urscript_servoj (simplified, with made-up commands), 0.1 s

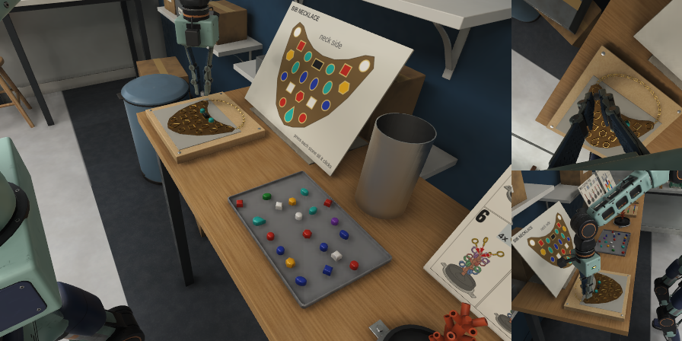R joints -42 62 -3 57 4 62 -9, 533 421 75, 0 0 -100, 73 -68 0, 13. Torso joints 401. Base. Camera 163 -380 489, 44 64 -63, 83 -56 2
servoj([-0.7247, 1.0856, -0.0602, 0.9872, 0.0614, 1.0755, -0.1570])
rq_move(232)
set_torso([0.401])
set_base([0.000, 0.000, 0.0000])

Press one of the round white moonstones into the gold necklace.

servoj([-0.7306, 1.0997, -0.0657, 0.9841, 0.0621, 1.0601, -0.1369])
rq_move(255)
set_base([0.000, 0.000, 0.0001])
